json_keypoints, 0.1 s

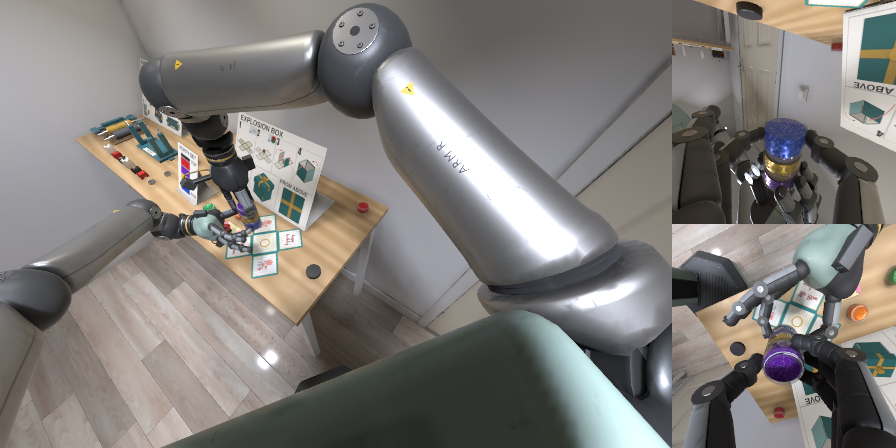R 588 75 228, 0 0 -100, 95 32 0, 42, tips 0 -31 145, 23 17 145, 0 29 147, -23 21 146. L 589 81 165, -27 -96 3, 96 -27 -2, 40, tips 0 31 144, 23 -78 145, 0 -27 146, -23 -78 145. Base. Camera 129 -22 655, 60 -20 -78, -32 -95 0
{"right": {"points": [587.7, 75.4, 348.3, 558.4, 65.4, 228.3, 617.3, 85.2, 228.3], "thumb": [0.0, -31.1, 145.1], "index": [23.0, 17.2, 144.6], "middle": [0.0, 28.7, 146.7], "ring": [-23.0, 21.0, 145.6]}, "left": {"points": [620.7, 196.8, 161.8, 617.4, 73.2, 164.9, 559.8, 89.2, 165.9], "thumb": [0.0, 30.6, 144.1], "index": [23.0, -77.8, 145.4], "middle": [0.0, -26.8, 146.2], "ring": [-23.0, -77.7, 145.0]}, "base": [0.0, 0.0, 0.000]}

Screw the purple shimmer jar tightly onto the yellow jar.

{"right": {"points": [587.8, 75.7, 347.4, 564.6, 70.7, 227.4, 610.9, 80.6, 227.4], "thumb": [0.0, -18.5, 142.5], "index": [23.0, 16.3, 144.9], "middle": [0.0, 13.3, 143.0], "ring": [-23.0, 16.7, 144.5]}, "left": {"points": [620.7, 196.9, 162.9, 610.3, 75.4, 166.2, 567.2, 87.3, 167.0], "thumb": [0.0, -2.5, 130.6], "index": [23.0, -77.7, 145.4], "middle": [0.0, 23.3, 118.1], "ring": [-23.0, -78.7, 145.0]}}
